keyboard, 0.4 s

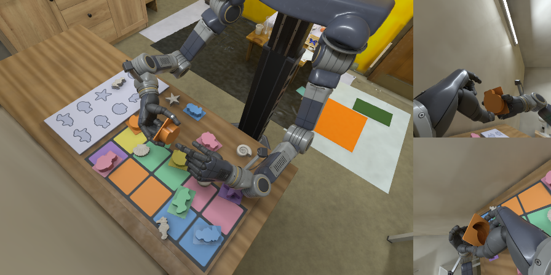R -77 536 351, 79 5 -61, -55 49 -67, 40, tips 15 9 124, 15 83 125, 7 45 63, -10 42 56, -22 42 51. L -17 532 309, -78 0 62, 42 74 53, 56, tips 15 1 124, 15 -95 125, 6 -44 74, -10 -41 64, -21 -39 58. Base. Camera 783, 5 84 53, 100 -6 0

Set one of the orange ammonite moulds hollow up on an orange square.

R> a28 f25 s4 i6 q4 j14 x15 L> d34 s28 ring 0 1 1 little 0 0 1
